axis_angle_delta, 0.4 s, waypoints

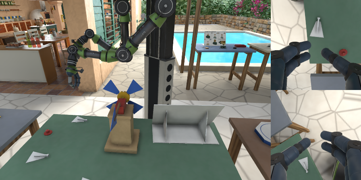R 450 -419 432, 29 -41 -86, -93 -34 -16, 18, tips 0 -18 146, 12 17 146, -12 17 146. L 561 -161 305, -3 -3 -100, 80 60 -4, 18, tips 0 18 145, 12 -17 146, -12 -17 146. Base. Camera 904 969 797, -55 -71 -44, -78 63 -2

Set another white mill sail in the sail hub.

right position: 0.0 0.1 -10.3; gripper: 1.8; thumb: 0.0 0.1 -0.1; index: 0.0 0.0 0.0; middle: 0.0 -0.1 0.0
left position: -0.1 0.0 -10.3; rotation: 0.55 0.82 -0.17 0.1; gripper: 1.7; index: 0.0 0.1 0.0; middle: 0.0 0.0 0.0
base: 0.0 0.0 0.0
